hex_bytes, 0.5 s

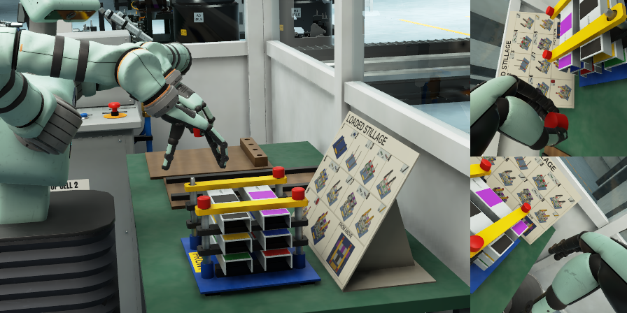R -86 369 1348, -1 100 0, 99 1 17, 81, tips 13 -10 103, 18 89 104, 3 90 105. L -100 408 1783, 18 94 30, -85 0 53, 18, tips 12 -22 105, 18 -52 106, 3 -54 105. Base. Camera 648, -1 26 97, 100 3 0

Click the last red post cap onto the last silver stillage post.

800800800800800800000800800800800800800800800800CFD51772783B7F88F0F59800800800800800800800800800800800800
